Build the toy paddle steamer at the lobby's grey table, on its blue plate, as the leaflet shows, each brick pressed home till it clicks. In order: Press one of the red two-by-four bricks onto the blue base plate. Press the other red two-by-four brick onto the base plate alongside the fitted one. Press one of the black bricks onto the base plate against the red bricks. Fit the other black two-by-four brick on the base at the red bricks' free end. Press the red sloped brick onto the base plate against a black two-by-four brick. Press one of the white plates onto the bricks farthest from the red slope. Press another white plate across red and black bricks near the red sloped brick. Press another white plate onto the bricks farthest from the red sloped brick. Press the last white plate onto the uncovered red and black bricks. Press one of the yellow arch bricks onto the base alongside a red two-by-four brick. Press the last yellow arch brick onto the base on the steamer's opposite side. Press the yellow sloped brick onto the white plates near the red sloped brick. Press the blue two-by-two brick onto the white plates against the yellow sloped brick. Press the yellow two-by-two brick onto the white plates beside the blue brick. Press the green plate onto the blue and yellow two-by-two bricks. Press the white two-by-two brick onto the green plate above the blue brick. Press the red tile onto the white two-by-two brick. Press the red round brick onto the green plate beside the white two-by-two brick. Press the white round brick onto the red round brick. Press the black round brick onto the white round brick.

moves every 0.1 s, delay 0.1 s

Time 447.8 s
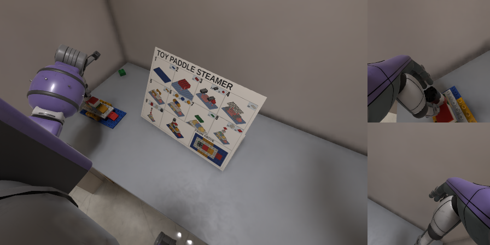C555 R593499300500600500550500587096t515488623i521606624m504606625r487607622e608499227 L395620375501600503589500455042t514482624i523426626m505426625r490458559e415582287 E530555

L510468495r500501505
L519463490
L526466486
L530474485e502501500
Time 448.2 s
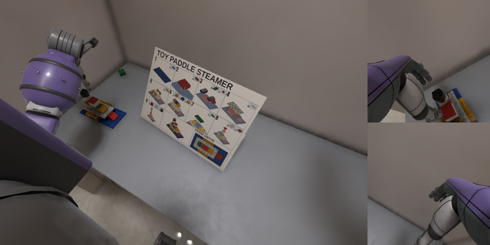C555 R593499300500600500550500587096t515488623i521606624m504606625r487607622e608499227 L400605372501600504589501455062t515492624i523415626m506415625r490459565e414581287 E530555

L526485487e502501500
L518491491
L510496495
hold
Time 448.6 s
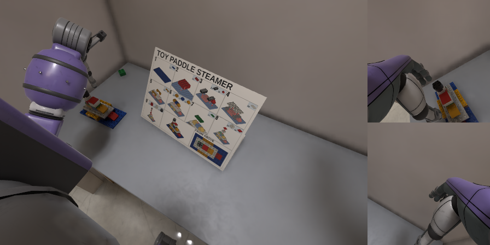C555 R593500300500600500550500587096t515488623i521606624m504606625r487607622e608499227 L410599367501600503589501455062t515492624i523415626m506415625r490459565e414582287 E530555

hold
hold
hold
hold
